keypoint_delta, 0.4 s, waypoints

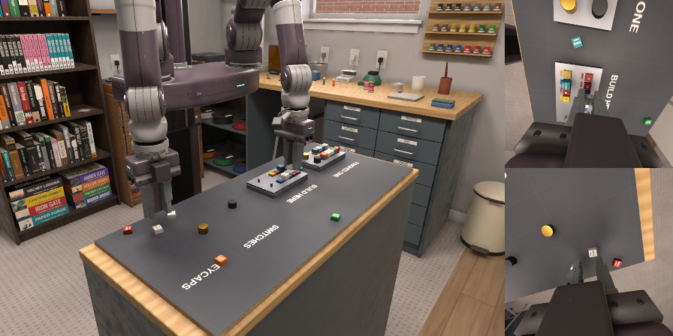R -196 378 661, 1 100 0, -78 1 -63, 27. L 111 368 889, 1 100 0, 72 -1 -69, 17. Base. Camera 1283, 0 40 92, 100 -1 0

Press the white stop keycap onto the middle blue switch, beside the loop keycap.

R494503494498500496495498500 L494501497487500512511499487 B500500500
